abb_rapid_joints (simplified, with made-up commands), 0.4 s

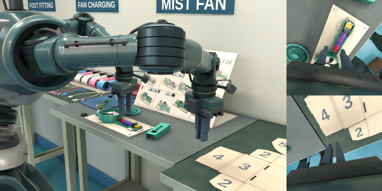R joints 106 64 -118 104 -86 76 -144, 439 -339 98, 0 0 -100, 3 -100 0, 10. L joints 99 24 -114 109 -89 69 21, 396 67 64, 0 0 -100, -88 -47 0, 36. Torso joints 369. Base. Camera -109 -980 452, 47 84 -27, 87 -49 0
T_ROB_R: MoveAbsJ [106.5,64.5,-117.7,104.2,-86.2,75.9,-144.2], v10, fine, tool0;
T_ROB_R: g_MoveTo 10.3;
T_ROB_L: MoveAbsJ [98.8,24.5,-113.7,108.5,-88.6,68.6,20.5], v10, fine, tool0;
T_ROB_L: g_MoveTo 36.3;
Set_torso [369.3];
Set_base [0.0,0.0,0.0];

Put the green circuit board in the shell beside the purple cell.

T_ROB_R: MoveAbsJ [106.4,64.5,-117.7,104.2,-86.2,75.9,-144.2], v10, fine, tool0;
T_ROB_L: MoveAbsJ [102.2,33.1,-115.9,111.9,-87.5,68.4,31.4], v150, fine, tool0;
T_ROB_L: g_MoveTo 36.7;
Set_base [0.2,0.1,0.0];
